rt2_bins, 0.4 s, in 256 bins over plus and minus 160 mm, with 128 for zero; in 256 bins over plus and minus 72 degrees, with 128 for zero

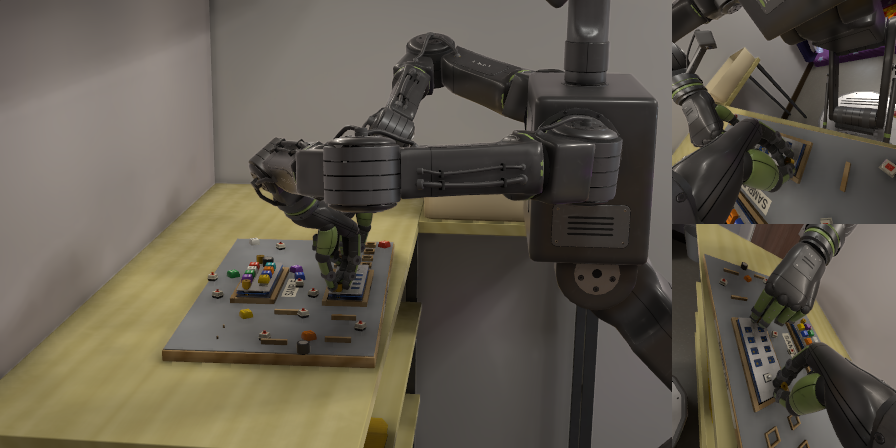R 383 -75 52, -1 -1 -100, 71 70 -1, 3, tips 15 38 124, 23 50 125, 6 62 125, -10 40 66, -21 39 59. L 387 61 54, 0 -1 -100, 62 78 0, 3, tips 17 -38 124, 24 -58 126, 6 -53 124, -10 -40 61, -20 -39 55. Base. Camera 175 1693 581, 13 -96 -26, -99 -13 0

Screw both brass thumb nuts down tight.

0 130 129 128 128 128 65 255 129 134 126 127 125 127 128 123 126 128 128 125 129 128 126 128 127 128 128 128 67 255 128 123 126 127 131 127 128 129 127 128 128 125 128 128 126 128 128 128
